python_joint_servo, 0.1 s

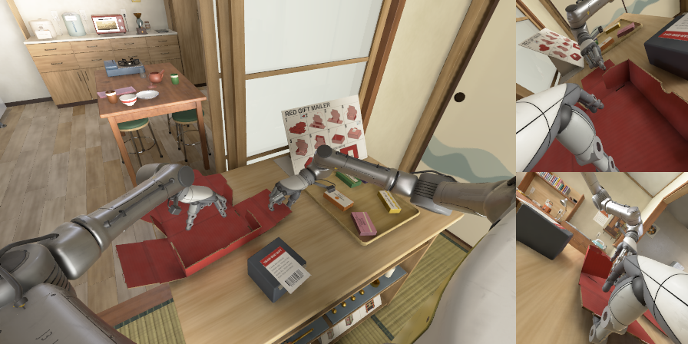R joints 31 42 -30 86 114 -62 -74, 609 -159 24, 4 51 -86, 6 86 52, 24, tips 15 23 122, 17 78 123, 7 47 80, -11 44 71. L joints 65 43 -70 89 97 -52 -37, 663 81 69, 0 2 -100, -7 100 2, 102, tips 9 8 134, 26 -109 136, 7 -111 135, -11 -44 71. Torso joints 706. Base. Camera 130 242 667, 66 -44 -60, -55 -84 1
right.servo_j([0.538, 0.737, -0.531, 1.495, 1.989, -1.086, -1.284])
right.gripper.move(0.024)
right.move_thumb(0.015, 0.023, 0.122)
right.move_index(0.017, 0.078, 0.123)
right.move_middle(0.007, 0.047, 0.080)
right.move_ring(-0.011, 0.044, 0.071)
left.servo_j([1.127, 0.750, -1.220, 1.554, 1.690, -0.906, -0.646])
left.gripper.move(0.102)
left.move_thumb(0.009, 0.008, 0.134)
left.move_index(0.026, -0.109, 0.136)
left.move_middle(0.007, -0.111, 0.135)
left.move_ring(-0.011, -0.044, 0.071)
torso.move(0.706)
base.move(0.000, 0.000, 0.000)

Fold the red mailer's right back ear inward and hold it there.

right.gripper.move(0.023)
right.move_middle(0.007, 0.047, 0.079)
left.servo_j([1.100, 0.725, -1.228, 1.520, 1.670, -0.887, -0.670])
left.gripper.move(0.103)
left.move_index(0.026, -0.111, 0.136)
left.move_ring(-0.011, -0.044, 0.070)
